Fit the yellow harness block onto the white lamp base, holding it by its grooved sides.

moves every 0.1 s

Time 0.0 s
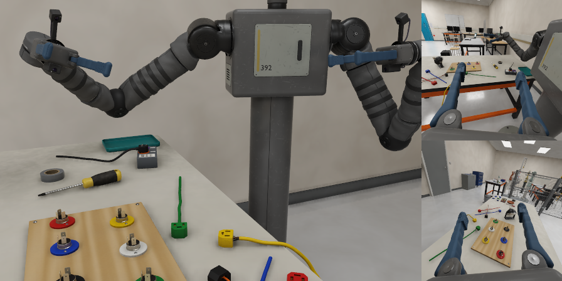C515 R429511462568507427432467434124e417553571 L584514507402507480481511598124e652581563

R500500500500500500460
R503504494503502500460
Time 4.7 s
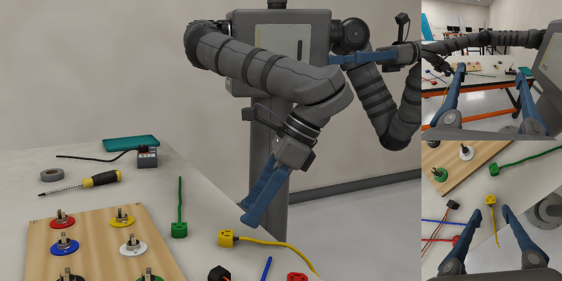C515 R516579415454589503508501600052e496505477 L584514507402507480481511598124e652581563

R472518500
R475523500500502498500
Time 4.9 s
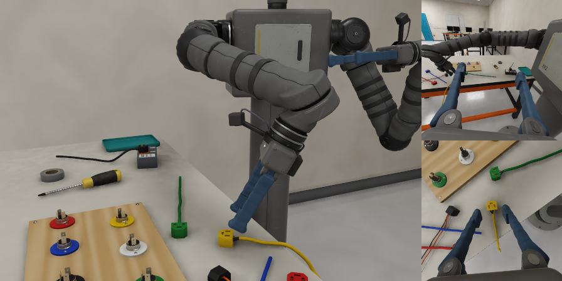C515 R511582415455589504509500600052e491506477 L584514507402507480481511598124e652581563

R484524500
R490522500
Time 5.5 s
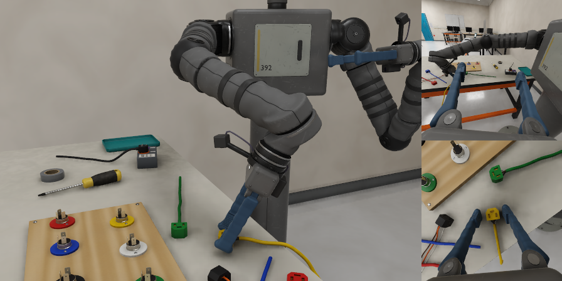C515 R506592415456590504510500600052e488512478 L584514507402507480481511598124e652581563

hold
hold
R500500500500500500460
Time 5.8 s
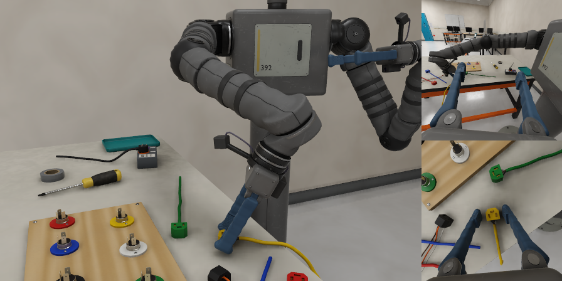C515 R506592415456590504510500600052e488512478 L584514507402507480481511598124e652581563

R500500500500500500460
R500500500500500500460
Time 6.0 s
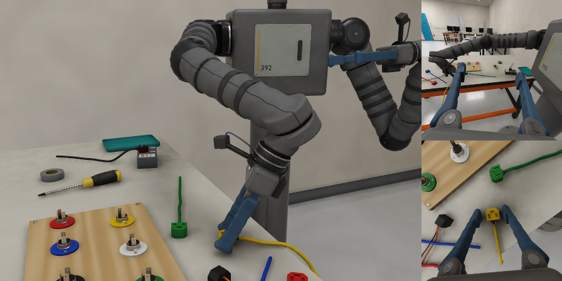C515 R506592415456590504510500600043e488512478 L584514507402507480481511598124e652581563

R500500500500500500460
R500500500500500500468
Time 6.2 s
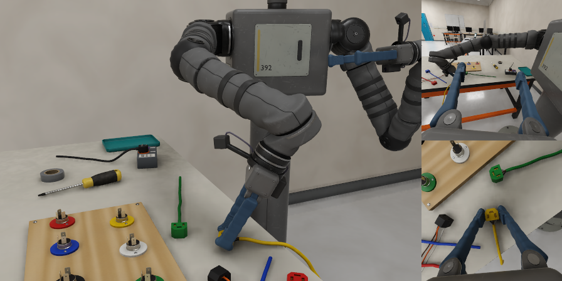C515 R506592415456590504510500600031e488512478 L584514507402507480481511598124e652581563

hold
R500497500
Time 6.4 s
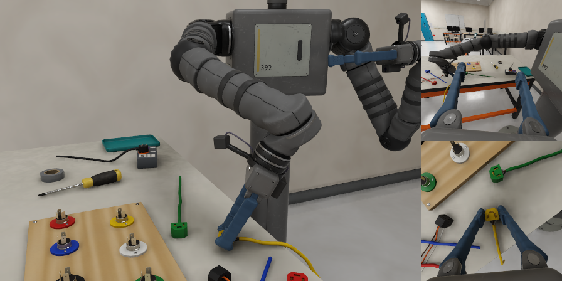C515 R506592415456590504510500600031e488512478 L584514507402507480481511598124e652581563

R500491500
R499482500500497500500
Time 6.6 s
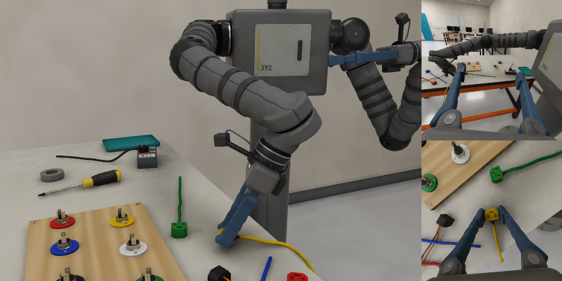C515 R506590415456590504509500600031e488511477 L584514507402507480481511598124e652581563

R496473499500493500500
R485470497500487501500
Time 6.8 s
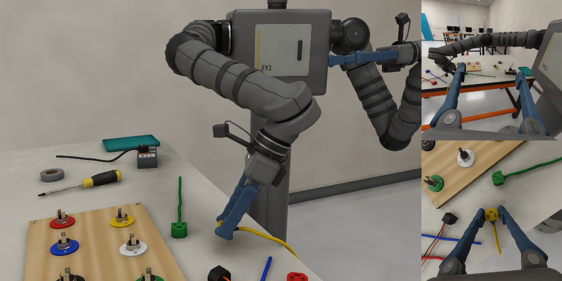C515 R505585414455589501504501600031e485508477 L584514507402507480481511598124e652581563

R471471494500483501500
R458480492500480501500
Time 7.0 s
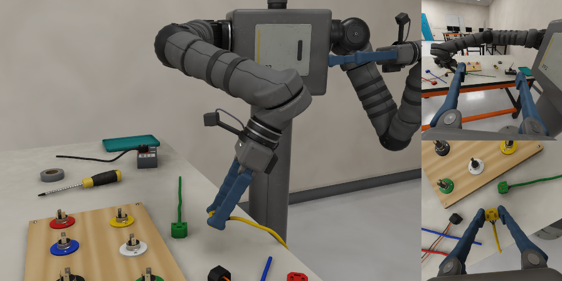C515 R500580413455589496493501600031e479504478 L584514507402507480481511598124e652581563

R450490491500479501500
R450498492501480501500
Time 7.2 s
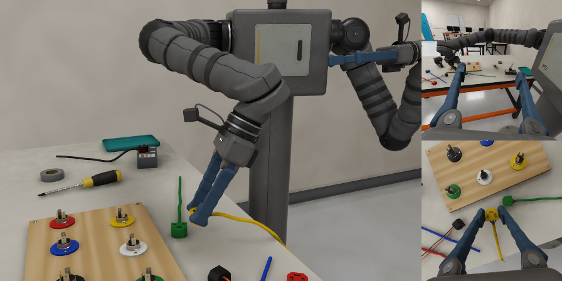C515 R491579412455589490479501598031e470501480 L584514507402507480481511598124e652581563

R455501492500482501500
R463502493500485501500
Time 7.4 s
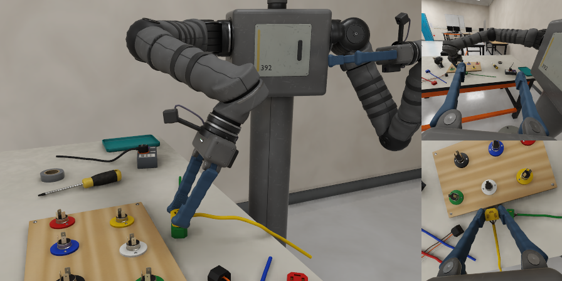C515 R483579410456589485469500595031e462501482 L584514507402507480481511598124e652581563

R471502494500488500500
R479501496500491500500
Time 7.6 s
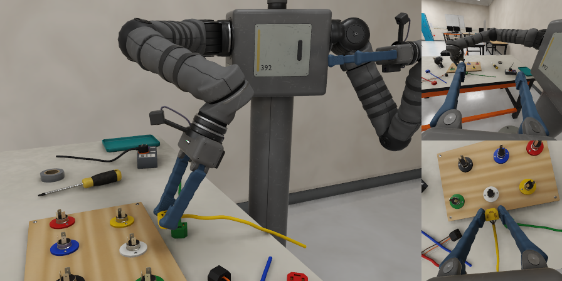C515 R478579409457589482462500593031e457501484 L584514507402507480481511598124e652581563

R486501497500494500500
R491500499
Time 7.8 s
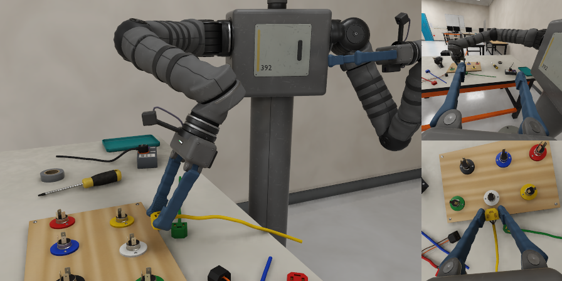C515 R475579408458588481459500591031e454501485 L584514507402507480481511598124e652581563

R496500499
hold
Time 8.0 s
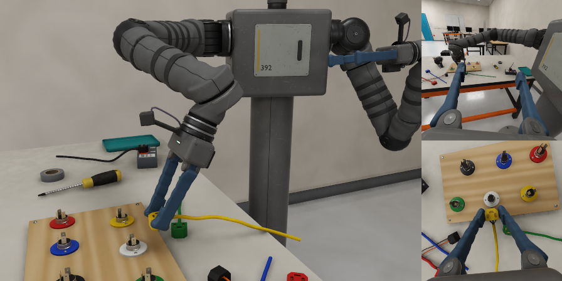C515 R475579408458588480459500591031e454501485 L584514507402507480481511598124e652581563

hold
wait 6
R492500497
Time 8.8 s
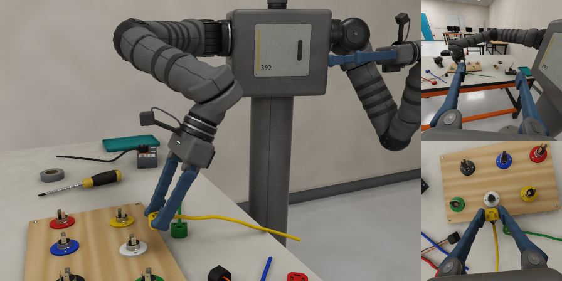C515 R475579408458588481459500591031e454501485 L584514507402507480481511598124e652581563

R484500494500501500500
R475500491
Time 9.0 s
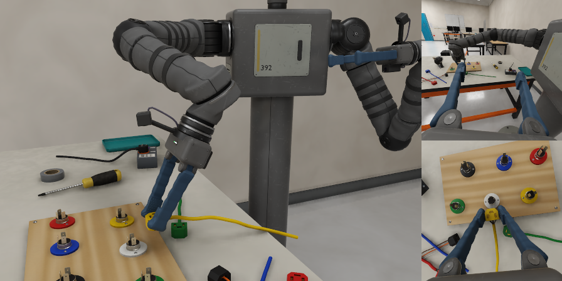C515 R472579407457588481459500591031e453501486 L584514507402507480481511598124e652581563

R473500490499502500500
R476501491
